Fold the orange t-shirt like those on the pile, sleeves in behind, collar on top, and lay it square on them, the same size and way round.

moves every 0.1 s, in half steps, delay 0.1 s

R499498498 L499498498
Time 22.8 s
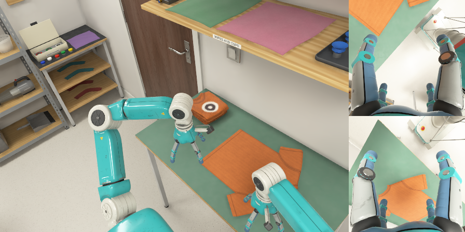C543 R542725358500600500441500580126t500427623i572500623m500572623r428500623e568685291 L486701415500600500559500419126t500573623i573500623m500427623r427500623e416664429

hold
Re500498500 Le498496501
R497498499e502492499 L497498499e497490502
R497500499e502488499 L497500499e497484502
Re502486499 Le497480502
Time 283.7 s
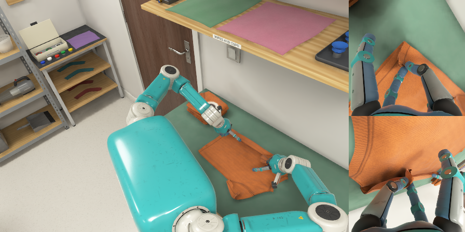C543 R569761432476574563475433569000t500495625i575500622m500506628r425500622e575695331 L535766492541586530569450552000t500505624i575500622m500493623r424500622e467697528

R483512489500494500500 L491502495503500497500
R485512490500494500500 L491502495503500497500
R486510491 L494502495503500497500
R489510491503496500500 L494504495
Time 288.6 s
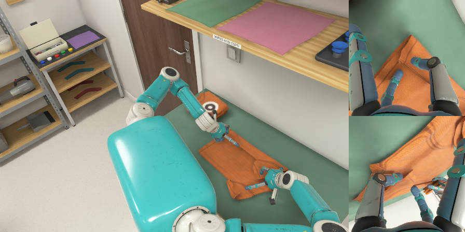C543 R562765419470573561468432566026t500480623i596500609m500520623r410500614e574697320 L529767488544584532567446551025t500519623i592500612m500481623r406500611e466699528

R504486485494500498500 L489482491495500506500
R503484487e501478496 L489480491497500507500
R502486488497498497500 L489480494498500506500
R503486490 L491482495496500505500
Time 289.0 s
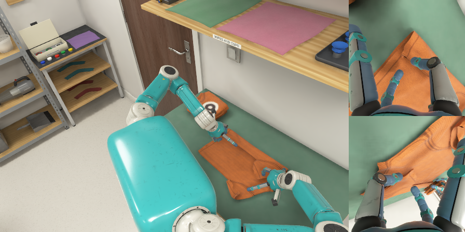C543 R563763416471576559467435568026t500480623i596500609m500520623r410500614e574693318 L527764486539587529570451553025t500519623i592500612m500481623r406500611e466697528

R501492493498500499500 L493488497
L497494497
hold
hold
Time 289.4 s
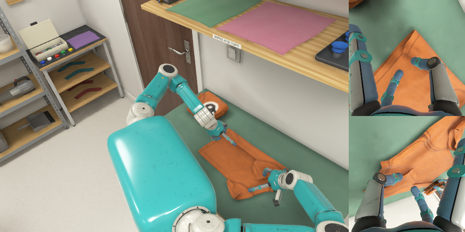C543 R563762415472576558466435568026t500480623i596500609m500520623r410500614e574692318 L526762486538588528570453553025t500519623i592500612m500481623r406500611e466696528

R494490498498500499500t500495500m500505500 L495494496499500502500t500502500m500498500
R489484494496498499500 L491488492497500503500
R486480491494498498500 L486482491496500505500
R486480489494498498500 L484482492497500507500
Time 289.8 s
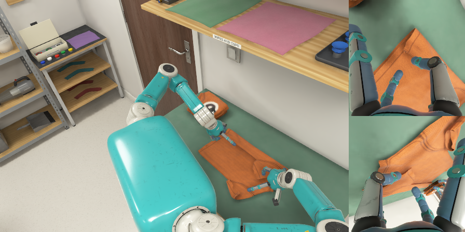C543 R562760414472578556465438570035t500476623i596500609m500524623r410500614e574689318 L525761485536590526571456554028t500521623i592500612m500480623r406500611e465694529

R483476489494496495500 L480480489495500509500
R479476488493496497500 L480480486494500508500
R476476488491496495500 L477480487494500508500e497482500
R474476487491496495500 L476482485494500511500e500482500
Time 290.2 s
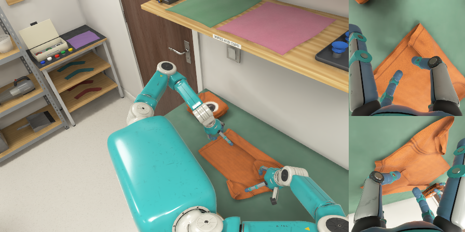C543 R558756411473582551461443572036t500475623i596500609m500525623r410500614e574682318 L520757482530593522574462556029t500521623i592500612m500479623r406500611e465691529

R474478487489494494500 L474484484493500512500e501482498
R473482486489494494500 L473486483491498511500e497488500
R470486486489494494500 L473488483491498511500
R470490486488496496500 L473492483491500511500
